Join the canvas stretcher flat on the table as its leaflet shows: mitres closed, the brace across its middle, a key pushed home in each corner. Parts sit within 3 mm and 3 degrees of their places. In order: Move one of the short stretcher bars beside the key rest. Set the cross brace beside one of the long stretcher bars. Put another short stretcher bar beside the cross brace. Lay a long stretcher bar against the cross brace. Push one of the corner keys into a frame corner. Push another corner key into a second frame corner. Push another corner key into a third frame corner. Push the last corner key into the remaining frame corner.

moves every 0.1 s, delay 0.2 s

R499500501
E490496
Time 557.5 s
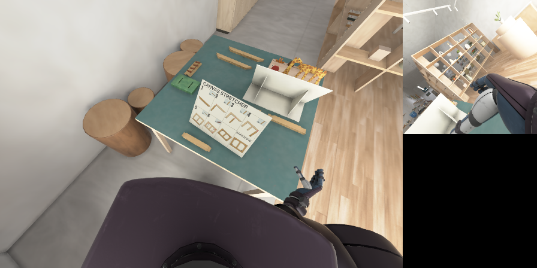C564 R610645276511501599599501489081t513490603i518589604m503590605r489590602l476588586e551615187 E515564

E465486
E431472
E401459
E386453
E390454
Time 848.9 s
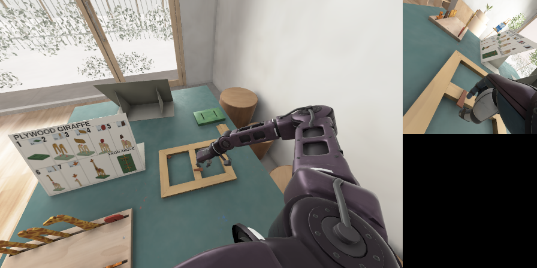C548 R500649327500600498400500501013t513521605i513557606m506536562r491534555l482533549e574566314 E476548

R501500500496521501500
R501500500497521501500
R501500500498521501500
R501500500498521502500
R501500500497520502500
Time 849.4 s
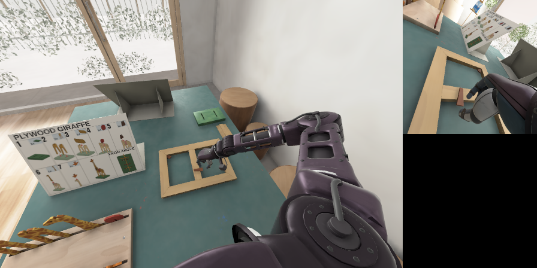C548 R501649327497600493406500535013t513521605i513557606m506536562r491534555l482533549e578570310 E476548

R501501500497520502500
R500501499497520502500
R500501499498521502500
R501501499498521503500
R501501499498520503500
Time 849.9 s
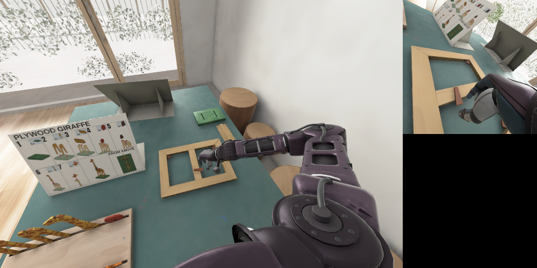C548 R501650328491599490424500564013t513521605i513557606m506536562r491534555l482533549e582576305 E476548

R501501499499520503500
R500501499499520503500
R500501499499520503500
R500501500499520503500
R500502499499520503500
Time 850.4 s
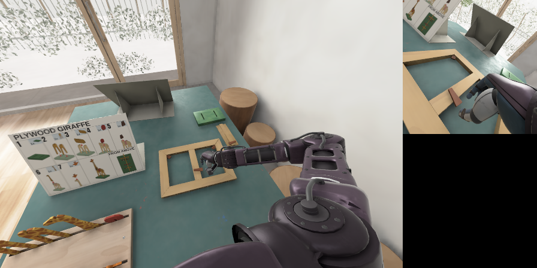C548 R502650328483598491450499587013t513521605i513557606m506536562r491534555l482533549e583581302 E476548

R500502499499520503500
R501502499500520503500e494510500
R500501499500516502500
R499500499500509501500
hold
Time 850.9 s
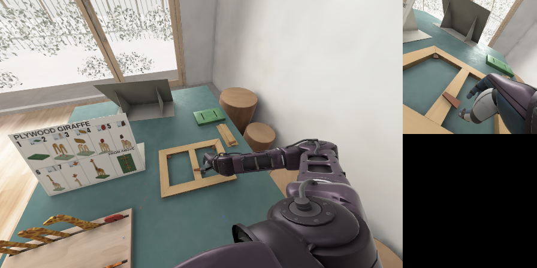C548 R502651328475597497483499599013t513521605i513557606m506536562r491534555l482533549e581587301 E476548

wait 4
R499500500
hold
hold
hold
R494506499
R488512499500499500500
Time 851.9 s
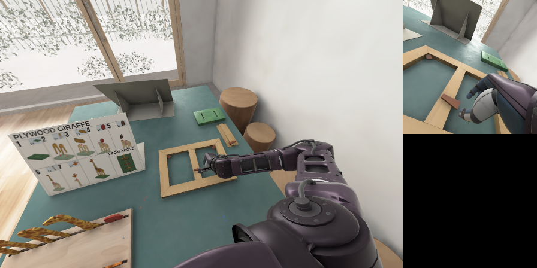C548 R502651328474597499491499600013t513521605i513557606m506536562r491534555l482533549e580588301 E476548

R489515499
R495513500
R499508499
hold
hold
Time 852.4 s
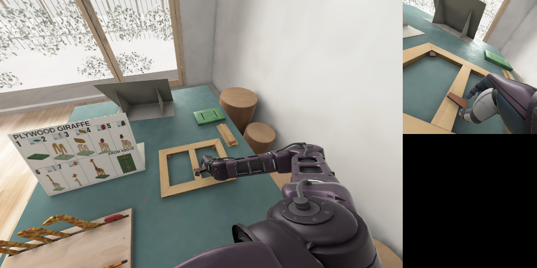C548 R499656328474597498490499599013t513521605i513557606m506536562r491534555l482533549e577592301 E476548

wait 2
Rt500506500i500494500
hold
Rt500506500i500493500
Rt500506499i501493499
Ri501494498m500500499
Rt500505498m500500498r500500498l501500499
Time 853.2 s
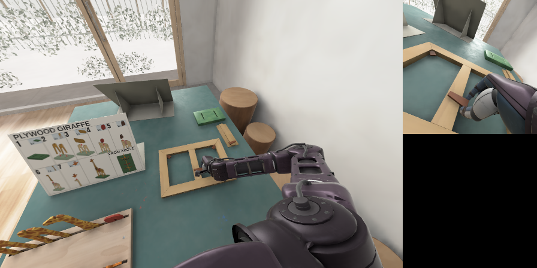C548 R499657328474597499490499599007t513525605i513553606m506536562r491534555l482533549e577592301 E476548

R499499500l501500498
R499490500i500496499m500500498r500500498
R499481500
R500475499
R500477499
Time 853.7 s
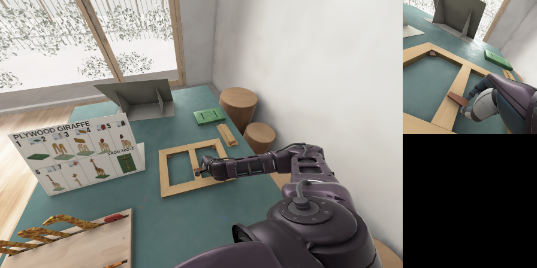C548 R499655328474597499490499599006t513525605i513552606m506537560r491534553l482533548e577591301 E476548

R499484499
hold
hold
hold
R490501498500492500500
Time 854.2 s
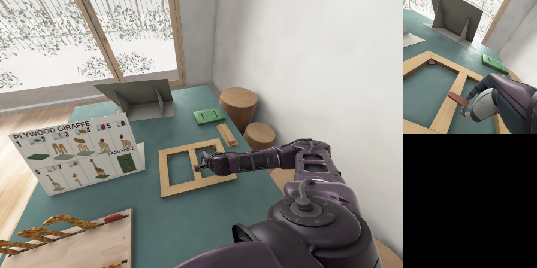C548 R499647328474597499490499599006t513526604i513552606m506537560r491534553l482533548e578588302 E476548

R481501495501485500500
R475502494501480500500
R474502493501480500500e489499509
R474502493501479500500
R474501493501479501500
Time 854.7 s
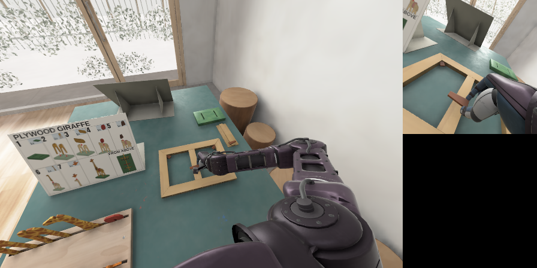C548 R493647326475597495474498596006t513526604i513552606m506537560r491534553l482533548e576588304 E476548

R475501494501479501500
R475502494501480501500
R476504494501480501500
R477507494501480501500
R477509494501480501500
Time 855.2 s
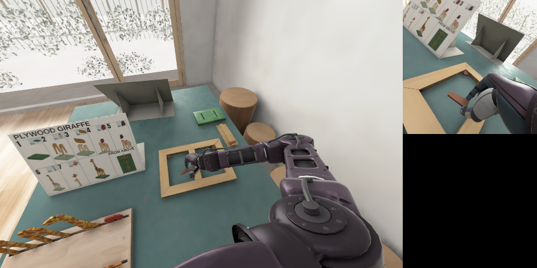C548 R481648323477597488442496581006t513526604i513552606m506537560r491534553l482533548e570588308 E476548

R478511494501480501500e480496512
R482513494501483501500e481496511
R487515494501486501500
R491516493
R494514494500497500500
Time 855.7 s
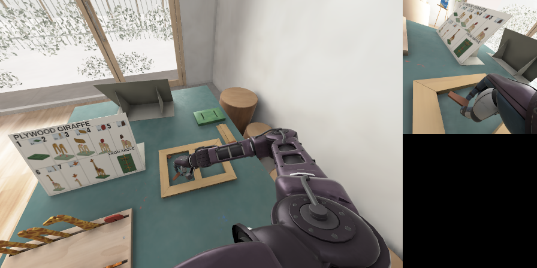C548 R471653320480597483419494558006t513526604i513552606m506537560r491534553l482533548e561587314 E476548

R497509495
hold
hold
R500500499
hold
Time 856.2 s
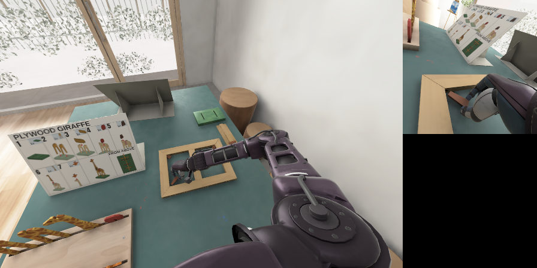C548 R468659318481596482415493552006t513526604i513552606m506537560r491534553l482533548e557590314 E476548

R499500498
R497501496500500498500
R496502495499500498500
hold
hold
hold
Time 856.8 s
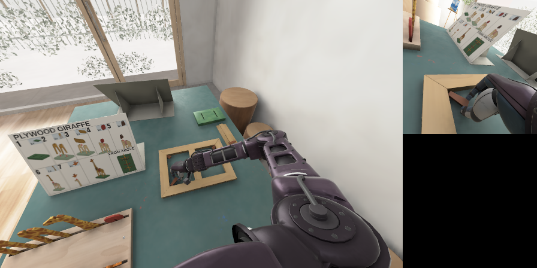C548 R467660317483597481415495552006t513526604i513552606m506537560r491534553l482533548e556590314 E476548

R499500499500501499500
R498500498
R497500497
R497499496
hold
hold
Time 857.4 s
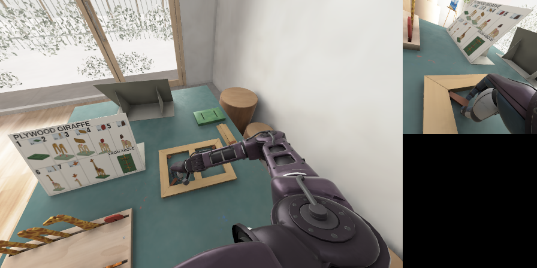C548 R467660316484597481415496553006t512526604i513552606m506537560r491534553l482533548e555591314 E476548

R500500499
hold
hold
R500500500499500499500
R500499501498501499500
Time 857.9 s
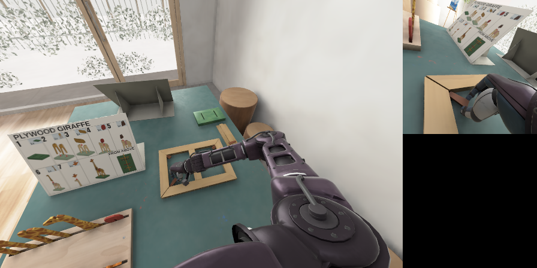C548 R467660316484597481415496553006t512526604i513552606m506537560r491534553l482533548e555591314 E476548

hold
hold
hold
R499500498
R498500497
hold
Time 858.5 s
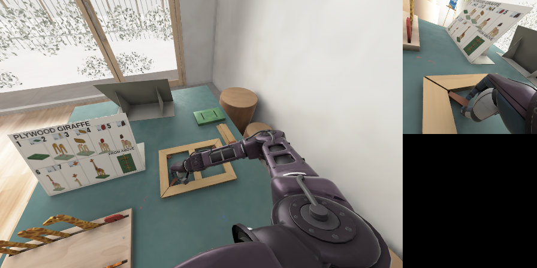C548 R467660316484597479415498553006t512526604i513552606m506537560r491534553l482533548e555590314 E476548

hold
hold
R497500496500501499500
R495500493500502498500
R496499494500502499500
R498499497
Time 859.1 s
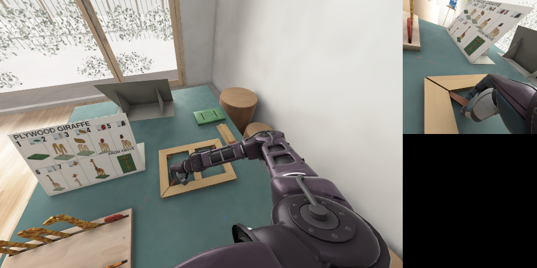C548 R466660315485597479416498554006t512526604i513552606m506537560r491534553l482533548e554591314 E476548

hold
hold
R498500498
R497500496499499501500
hold
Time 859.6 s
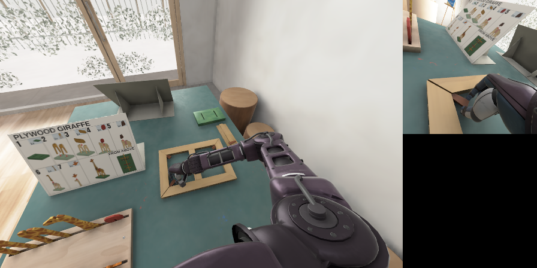C548 R465660314485597479417499555006t512526604i513552606m506537560r491534553l482533548e554592314 E476548

hold
hold
Rt501503500m500500499r500501499
Rt500501500i500499500r500500499
Rt500499500i500501500m500500501r500499500
Rt500497500i500504500m500500501r500500501
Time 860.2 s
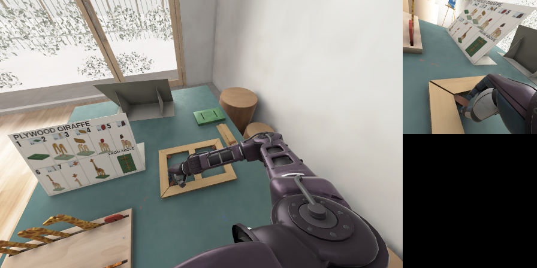C548 R465660313484596478416499555006t512526604i513552606m506537559r491534553l482533548e554592314 E476548

hold
hold
Ri500502500m500500501r500500501l500500501
hold
R500500500m499500502r500500502l500500501
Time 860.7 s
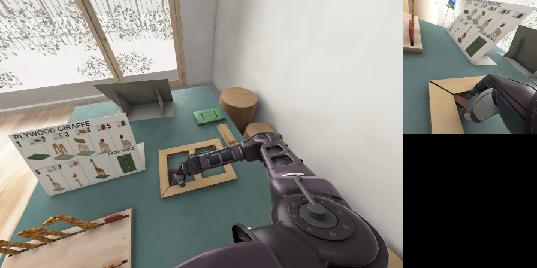C548 R465660313484596478416499555012t512522605i513556606m506537560r492534554l482533548e554592314 E476548

R503500505l500500502
R506500509501499500500i500499500
R506500508501495500500
R503499503501492499500
R502499501502490499500
R501500500502490498500
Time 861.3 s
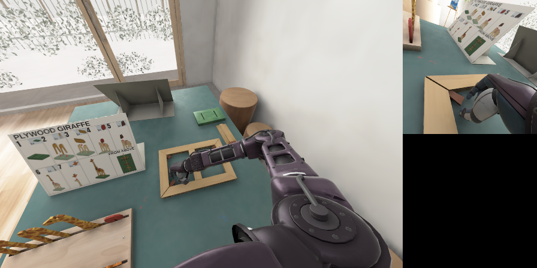C548 R467660316485596478414498551012t512522605i513556606m505537562r492534555l482533550e554590315 E476548

R502500500501490498500
R501499499501489498500
R501499499501489499500e488480511
R501500499502489499500
R502500499502490498500
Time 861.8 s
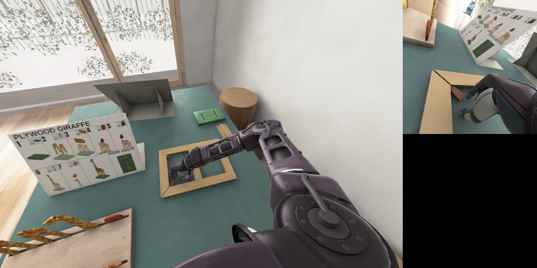C548 R468660316491597479406499535012t512522605i513556606m505537562r492534555l482533550e551583319 E476548

R502500499501490498500
R502499499501490498500
R501499499501489498500
R501500499502489498500
R501500499502490498500
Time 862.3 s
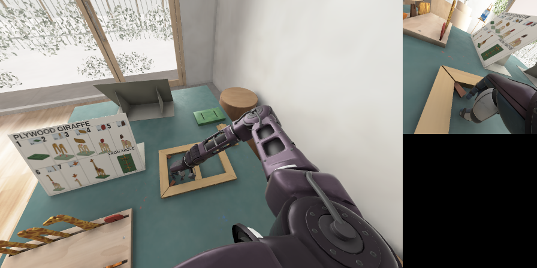C548 R469660316497598480402501518012t512522605i513556606m505537562r492534555l482533550e544574323 E476548

R502500499501491499500
R502499500501493499500
R501499500501494499500e482487501
R501500498501496499500e493496500
hold
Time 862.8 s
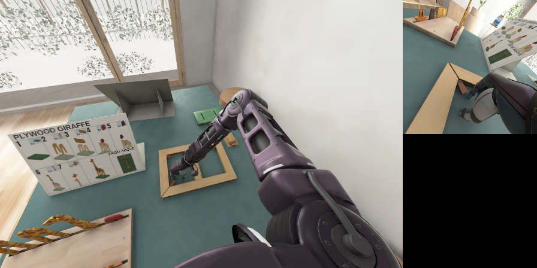C548 R471660317502598482400502503012t512522605i513556606m505537562r492534555l482533550e530562326 E476548

hold
hold
R498500497
R498500496
R497500495
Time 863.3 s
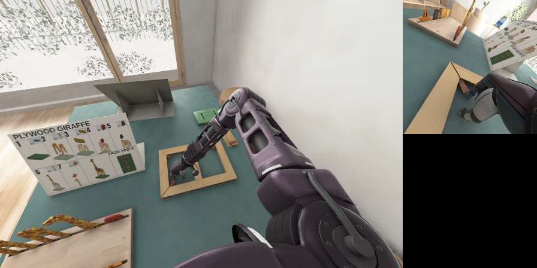C548 R471660316503599483400503500012t512522605i513556606m505537562r492534555l482533550e529561326 E476548

R497499495
R497498495
R497498495
hold
hold
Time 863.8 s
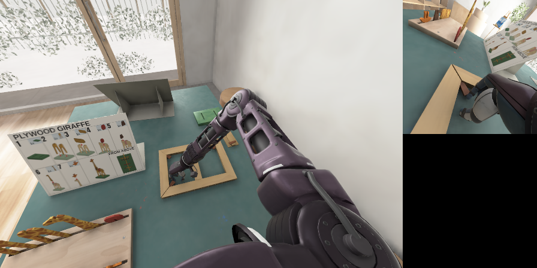C548 R469660315503599483400503500012t512522605i513556606m505537562r492534555l482533550e530562326 E476548

hold
hold
R499499498
hold
hold
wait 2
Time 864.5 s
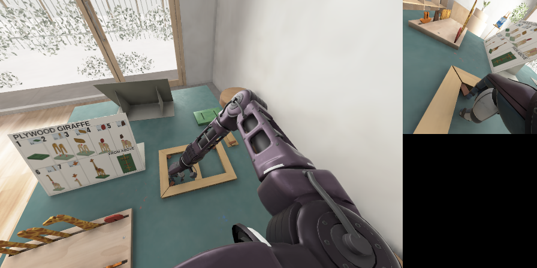C548 R469659314503599483400503500012t512522605i513556606m505537562r492534555l482533550e530563326 E476548

R499499498
hold
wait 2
R499500499
hold
R499499497
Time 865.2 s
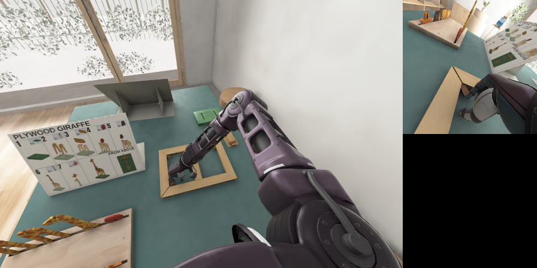C548 R469659314503599483400503500012t512522605i513556606m505537562r492534555l482533550e530563326 E476548

R498499496
R499499497
hold
R500499500
R500498501
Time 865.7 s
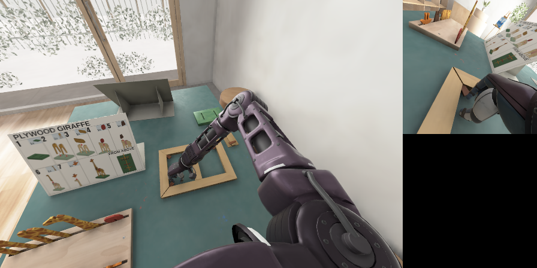C548 R469659313503599483400503500012t512522605i513556606m505537562r492534555l482533550e531563326 E476548

R500498501
R501499501
R501499501
hold
R500498501
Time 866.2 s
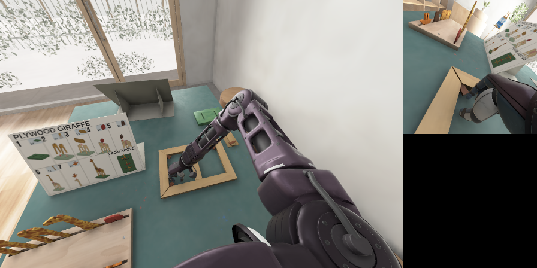C548 R469659314503599483400503500012t512522605i513556606m505537562r492534555l482533550e531562326 E476548

R501498501
R501498501
R501499500
R500499500
R501498501
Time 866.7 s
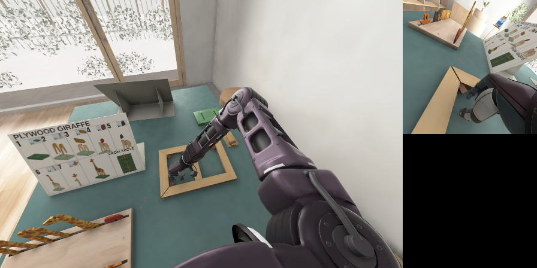C548 R470658315503599483400503500012t512522605i513556606m505537562r492534555l482533550e530561326 E476548

R501493502
R502488502
R502486503
R502486503e505487501
R502486503500500500500e507490501
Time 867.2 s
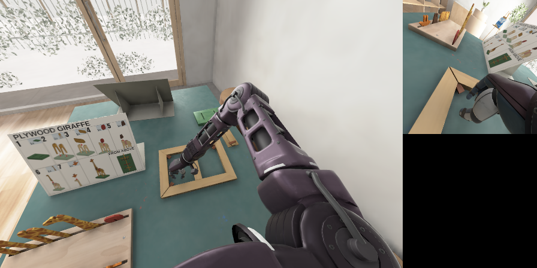C548 R470655316503599483400503500012t512522605i513556606m505537562r492534555l482533550e530558326 E476548

R503486504
R502488503e506490500
R501493501e505495500
hold
hold
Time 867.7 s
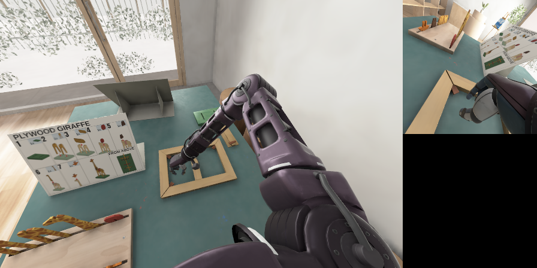C548 R472649318503599483400503500012t512522605i513556606m505537562r492534555l482533550e532552326 E476548

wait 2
R500500500500501500500
R502500504501503502500
R505500510503507504500
R511500518505512506500
R520501526507518506500
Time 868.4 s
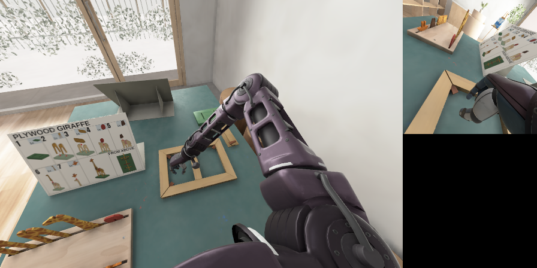C548 R472648319502599483400502502012t512522605i513556606m505537562r492534555l482533550e534552326 E476548

R531501533509522505500e555519489
R544502539511525502500e562520483
R560503541512527498500e565519476
R572503538512528495500e564515470
R580501533511527491500e559510466
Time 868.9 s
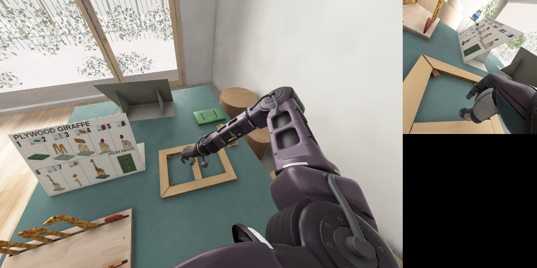C548 R483649333491600497405492532012t512522605i513556606m505537562r492534555l482533550e556560323 E476548

R584500525510526488500e553506464
R580499516507522487500e544503465
R569497508505518488500e535499469
R553497504503513490500e525497476
R531498501502507494500
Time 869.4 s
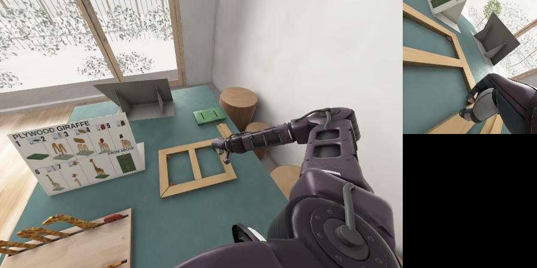C548 R522649349509598515427496568012t512522605i513556606m505537562r492534555l482533550e583564307 E476548

R512499500501503497500
hold
hold
R498509499
R498518499
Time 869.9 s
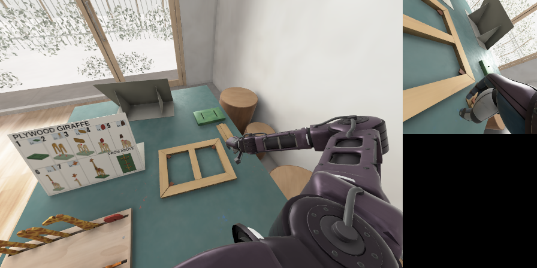C548 R538649350520597517436500577012t512522605i513556606m505537562r492534555l482533550e590564300 E476548

R498522499
R498518500
R497514499
R496511498
R495506498
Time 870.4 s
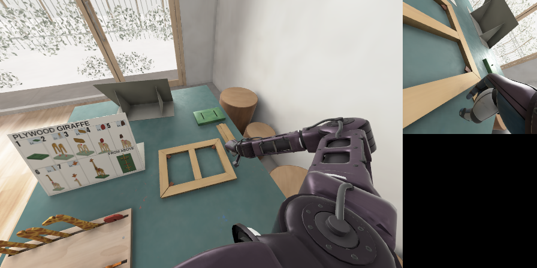C548 R537656350520597517436500577012t512522605i513556606m505537562r492534555l482533550e587567303 E476548

R495502498
R496499499
R496499498
hold
R498499499i499501499
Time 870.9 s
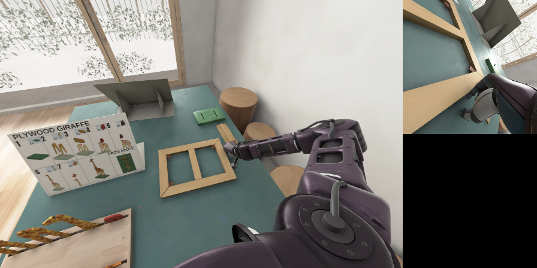C548 R536659350520597517436500577011t512522605i513556606m505537562r492534555l482533550e585569304 E476548

R502494500
R506486501
R507477502i500501500
R504474501
R501481500
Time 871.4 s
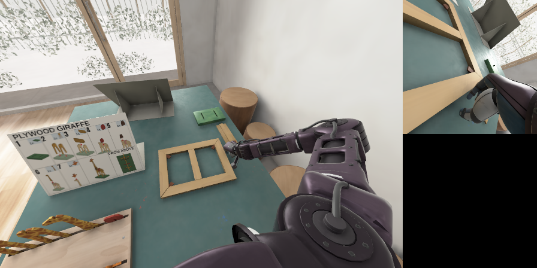C548 R536657350520597517436500577012t512522605i512556605m505537562r492534555l482533550e587568303 E476548

hold
hold
hold
R508498516500505500500t500499500i500501501
R516497534500510500500
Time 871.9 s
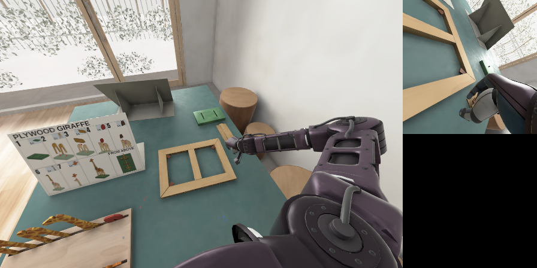C548 R537650350520597517436500577012t512522605i513556605m505537562r492534555l482533550e590564301 E476548

R521498546500514500500i500501500e487497514
R522501547501514500500
R520505542501513500500
R516508533501511500500
R509506519
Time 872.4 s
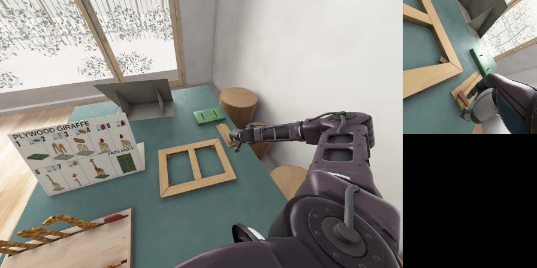C548 R545650366522597513449500586013t512521605i513557605m505537562r492534555l482533550e585564305 E476548

R504502507
hold
R500499499
hold
R494501497
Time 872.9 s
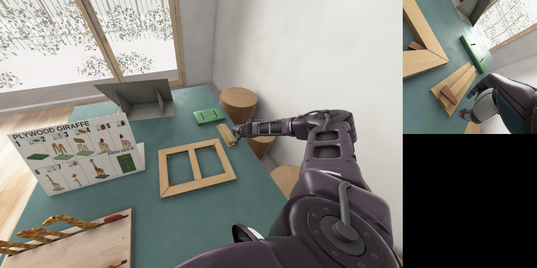C548 R550652375523597512457499590013t512521605i513557605m505537562r492534555l482533550e581566308 E476548

R486502493
R480503490
R477504489500501499500
R479505490
R483507492500500500500
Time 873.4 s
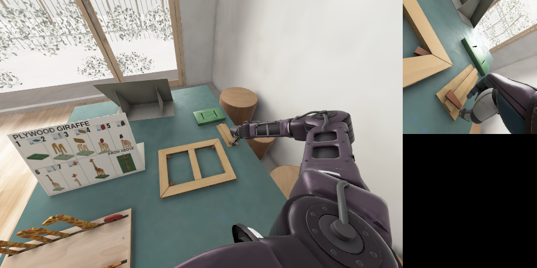C548 R546653373523597512457499590013t512521605i513557605m505537562r492534555l482533550e580567309 E476548

R489509495
R495510497
R499508498
hold
hold
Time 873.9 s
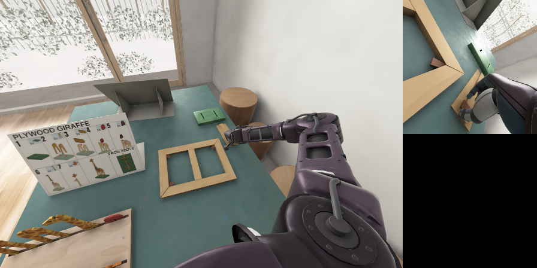C548 R539657370523597512458499591013t512521605i513557605m505537562r492534555l482533550e577570311 E476548

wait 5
Rt500506500i500496500
hold
Rt500506500i500496500
Rt500506499i500495500
Rt500502499i500499500
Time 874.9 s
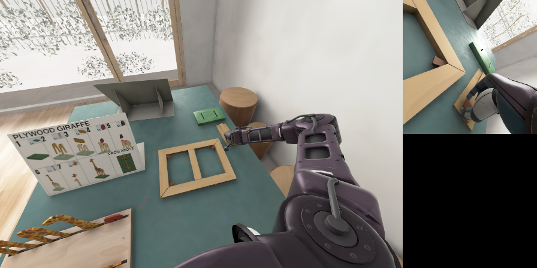C548 R539658370523597512458499591009t512525605i513555605m505537562r492534555l482533550e577571311 E476548

Rt500505499i500496499m500500499r500500499l500500499
R500494499m500500498r500500498l500500498e501494501
R500485499t501506499i501495499m500500497
R499477499r500500498l501500498
R499474499
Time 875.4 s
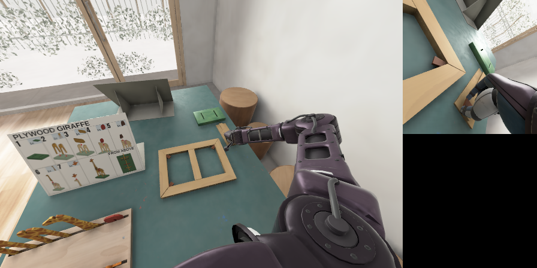C548 R539657370523597512458499591006t512527605i513554605m505537561r492534555l482533549e577570311 E476548

R499479499
R500488499
hold
hold
hold
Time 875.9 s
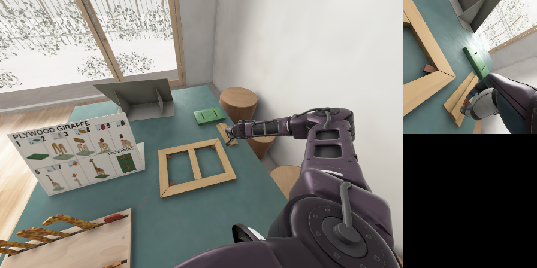C548 R539647370523597512458499591005t513527605i513554606m505537559r492534553l482533547e580564309 E476548

B499502500
B495510502
B488521505
B482532507
B478541509
